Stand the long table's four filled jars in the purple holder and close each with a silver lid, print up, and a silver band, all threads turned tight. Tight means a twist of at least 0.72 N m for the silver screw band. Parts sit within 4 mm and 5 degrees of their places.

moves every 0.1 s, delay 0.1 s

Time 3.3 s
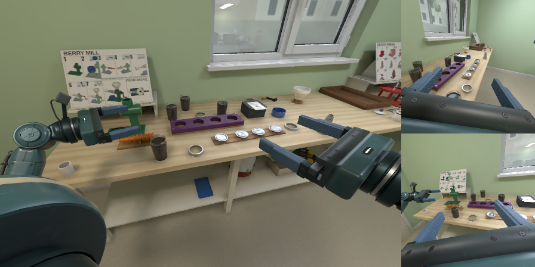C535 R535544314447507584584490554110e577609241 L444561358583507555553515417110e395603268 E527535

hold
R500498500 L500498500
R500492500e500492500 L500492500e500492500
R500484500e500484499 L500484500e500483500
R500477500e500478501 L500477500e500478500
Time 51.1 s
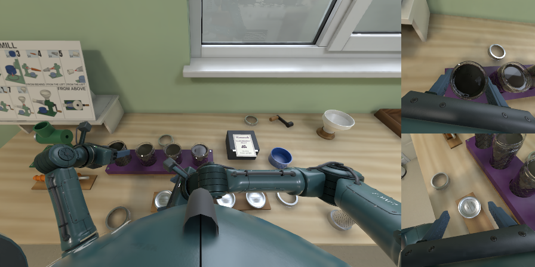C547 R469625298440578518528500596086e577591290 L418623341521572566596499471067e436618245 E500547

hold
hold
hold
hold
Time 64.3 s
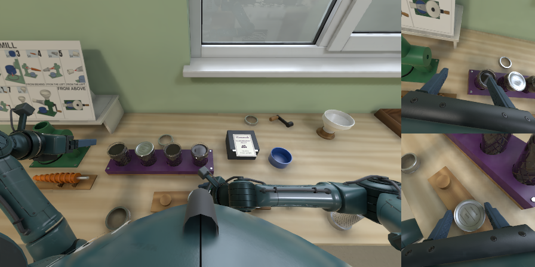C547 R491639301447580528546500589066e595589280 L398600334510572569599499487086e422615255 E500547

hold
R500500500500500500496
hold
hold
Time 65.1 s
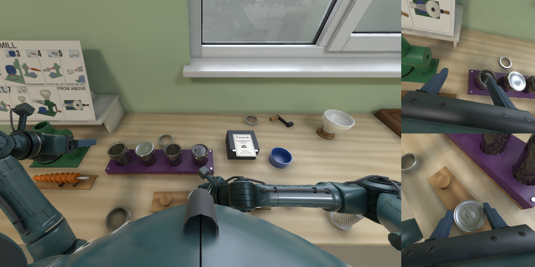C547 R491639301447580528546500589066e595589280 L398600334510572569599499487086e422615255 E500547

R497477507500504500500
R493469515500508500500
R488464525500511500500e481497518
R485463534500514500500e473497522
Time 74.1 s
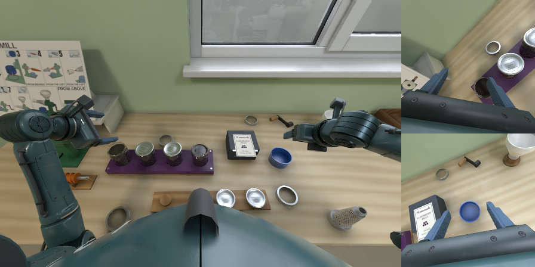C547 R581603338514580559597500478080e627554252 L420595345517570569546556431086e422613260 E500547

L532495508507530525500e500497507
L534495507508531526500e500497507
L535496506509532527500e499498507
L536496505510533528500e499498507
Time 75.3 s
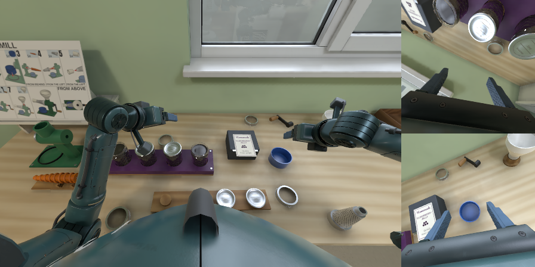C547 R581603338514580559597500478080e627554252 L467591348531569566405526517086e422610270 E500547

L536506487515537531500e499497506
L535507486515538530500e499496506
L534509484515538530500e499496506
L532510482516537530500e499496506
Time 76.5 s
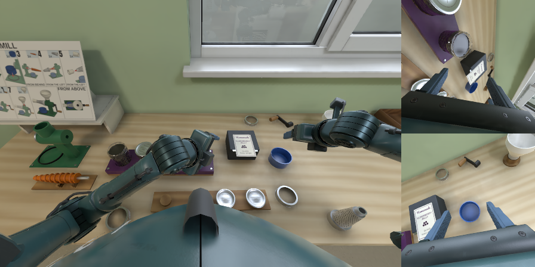C547 R581603338514580559597500478080e627554252 L505605324542572555551431551086e420605277 E500547

L513515478513530521500e499497504
L511515479513529519500e498497503
L510515480513528518500e498497503
L508514480512526517500e498497503
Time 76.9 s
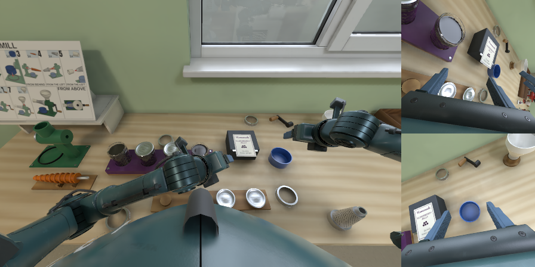C547 R581603338514580559597500478080e627554252 L511612315543574551584446506086e419604279 E500547

L506514481510525516500e499497503
L505513482509523515500e499498503
L504512484509521513500e499498503
L503511485509519511500e498498502
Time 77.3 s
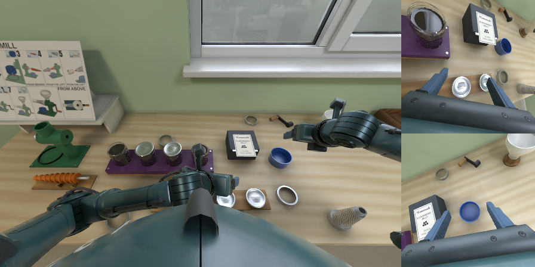C547 R581603338514580559597500478080e627554252 L513618306544576547589470466086e419603280 E500547

L502511487507518510500e498499501
L502509488506516509500e499499501
L501508489505513508500e500498502
L501506491505511506500e499498502
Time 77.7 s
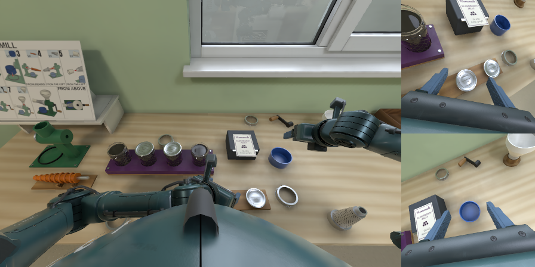C547 R581603338514580559597500478080e627554252 L514622301544578544579489440086e418602281 E500547

L500505493504509505500e499499501
L500504495503507504500e500500501
L500503497502504503500
hold
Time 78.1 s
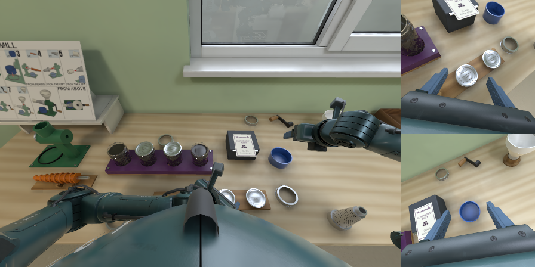C547 R581603338514580559597500478080e627554252 L514625297544579543571499429086e418602282 E500547

hold
L503511503
L507521506
L508526507
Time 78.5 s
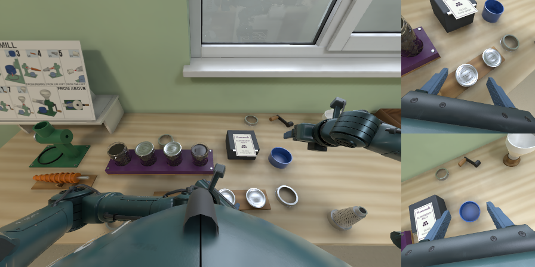C547 R581603338514580559597500478080e627554252 L515626298544579543570500429086e418602282 E500547

L508523507500501500500
L507519506
L505514504
L502508502
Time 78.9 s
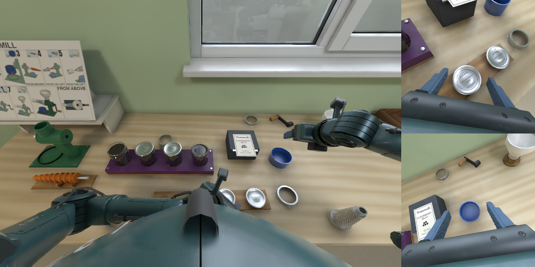C547 R581603338514580559597500478080e627554252 L518636300544579543569500428086e420603281 E500547

hold
hold
L500500500500500500477
hold
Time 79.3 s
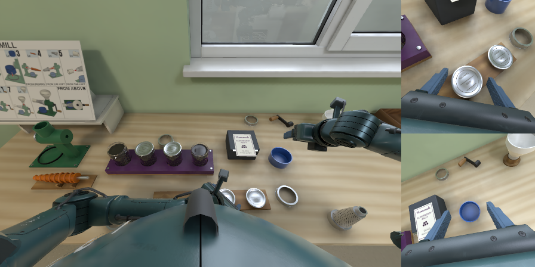C547 R581603338514580559597500478080e627554252 L519638301544579543569500428086e420603280 E500547

hold
hold
hold
hold
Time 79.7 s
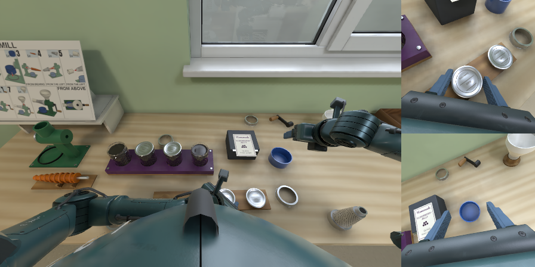C547 R581603338514580559597500478080e627554252 L519638301544579543569500428066e420603280 E500547

L500499500500500500496
hold
L500494500
L498489500500499500500
L489483503500495500500
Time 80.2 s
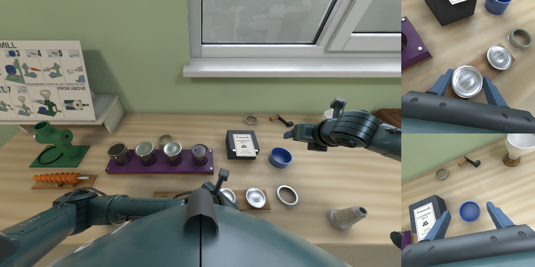C547 R581603338514580559597500478080e627554252 L519637301544579543569500428066e420603281 E500547

L478481508500491500500e488498497
L466481512500486500500e481497493
L458483514500483500500e477496492
L455484515500482500500
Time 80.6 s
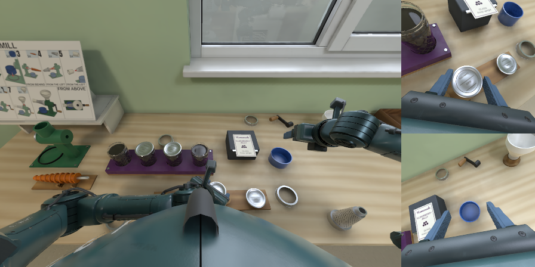C547 R581603338514580559597500478080e627555252 L508629305537579549580500440066e415602280 E500547

L454484515500481500500
L454484515500481500500
L454485514500482501500
L454485514500482501500
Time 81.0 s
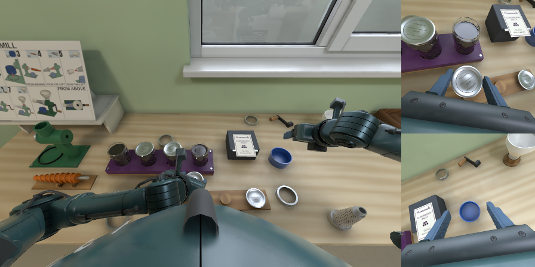C547 R581603338514580559597500478080e627554252 L488622311523579557593499464066e404599277 E500547

L454484514500481500500
L454484515500481500500
L455484516500482500500e482490493
L456484518500482500500
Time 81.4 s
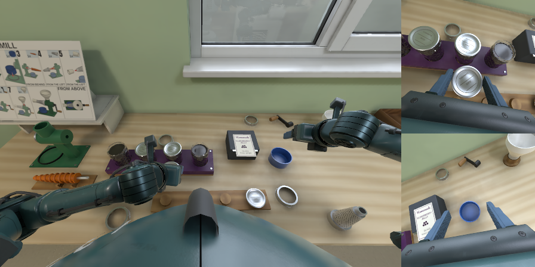C547 R581603338514580559597500478080e627554252 L468615318506579561600500490066e395594274 E500547

L455484517500481500500
L454484515500481501500
L453485512500482501500
L452488509500482500500
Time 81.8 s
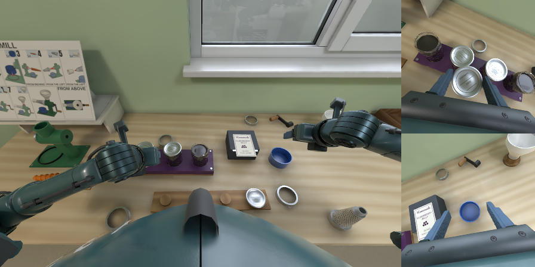C547 R581603338514580559597500478080e627554252 L449608325489579560598500518066e387589272 E500547

L455492507500483500500
L465503506500485501500
L477512505500489501500
L488510503501494500500
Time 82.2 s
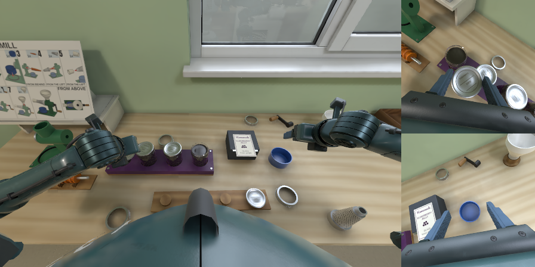C547 R581603338514580559597500478080e627554252 L432607328475579556591500541066e380583268 E500547

hold
L500500500500499500500
L501500500
hold
